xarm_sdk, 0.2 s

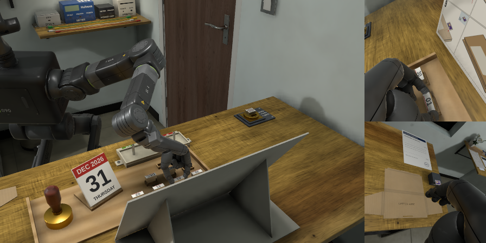R 437 20 1143, 0 0 -100, 100 0 0, 96, tips 15 -12 123, 21 106 124, 4 106 125, -13 107 122, -28 104 102. L 474 621 861, 22 13 -97, 51 -86 0, 16, tips 15 -24 124, 16 -65 126, 7 -44 70, -10 -40 63, -21 -39 56. Base. Camera 1170 647 1475, -85 -2 -52, -2 100 0
right.set_servo_cartesian([436.5, 20.4, 1143.1, -179.8, 0.1, 90.0])
right.set_gripper_position(850)
right.move_thumb(14.9, -12.0, 123.1)
right.move_index(21.1, 105.6, 124.2)
right.move_middle(3.9, 106.3, 125.3)
right.move_ring(-12.5, 106.7, 121.6)
right.move_little(-28.1, 104.3, 102.2)
left.set_servo_cartesian([474.1, 621.3, 861.4, -179.9, -14.9, 30.9])
left.set_gripper_position(138)
left.move_thumb(15.3, -24.0, 124.3)
left.move_index(15.6, -65.3, 125.5)
left.move_middle(6.7, -44.0, 70.4)
left.move_ring(-9.9, -40.3, 62.7)
left.move_little(-20.8, -39.4, 56.4)
base.move(0.0, 0.0, 0.0)

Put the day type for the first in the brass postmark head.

right.set_servo_cartesian([436.2, 20.1, 1143.4, -179.8, 0.1, 90.0])
left.set_servo_cartesian([474.2, 621.3, 875.6, -179.9, -15.0, 30.9])
left.set_gripper_position(6)
left.move_thumb(17.0, -43.0, 118.6)
left.move_index(18.5, -46.2, 119.5)
left.move_middle(6.7, -43.9, 68.2)
left.move_ring(-9.9, -40.3, 59.7)
left.move_little(-20.8, -39.4, 54.4)
base.move(0.2, 0.1, 0.0)
